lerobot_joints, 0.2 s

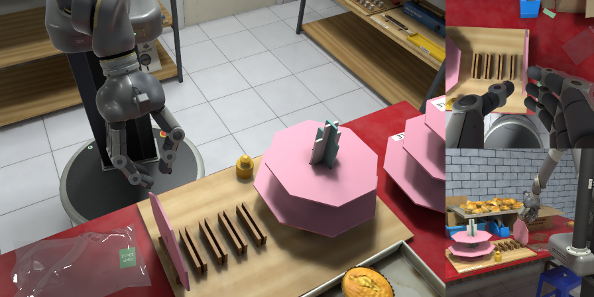R joints -17 17 -11 121 17 19 63, 626 86 240, 46 11 -88, 20 -98 -2, 18, tips 0 -22 176, 30 20 178, 0 20 178, -30 20 179. Torso joints 749. Camera 1103 87 789, -65 18 -74, 26 97 0
{"j1.pos": -17.2, "j2.pos": 16.6, "j3.pos": -11.0, "j4.pos": 120.7, "j5.pos": 16.6, "j6.pos": 18.6, "j7.pos": 62.5, "grip.pos": 12, "thumb_x.pos": 0.0, "thumb_y.pos": -21.6, "thumb_z.pos": 175.9, "index_x.pos": 30.3, "index_y.pos": 19.8, "index_z.pos": 178.2, "middle_x.pos": 0.0, "middle_y.pos": 20.1, "middle_z.pos": 178.0, "ring_x.pos": -30.3, "ring_y.pos": 19.8, "ring_z.pos": 178.5, "t1.pos": 748.8}

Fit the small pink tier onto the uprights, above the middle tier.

{"j1.pos": -16.3, "j2.pos": 18.0, "j3.pos": -11.1, "j4.pos": 120.1, "j5.pos": 16.5, "j6.pos": 17.5, "j7.pos": 61.9, "grip.pos": 12, "thumb_x.pos": 0.0, "thumb_y.pos": -22.2, "thumb_z.pos": 176.3, "index_x.pos": 30.3, "index_y.pos": 20.2, "index_z.pos": 177.6, "middle_x.pos": 0.0, "middle_y.pos": 19.6, "middle_z.pos": 178.3, "ring_x.pos": -30.3, "ring_y.pos": 20.8, "ring_z.pos": 178.9, "t1.pos": 748.8}
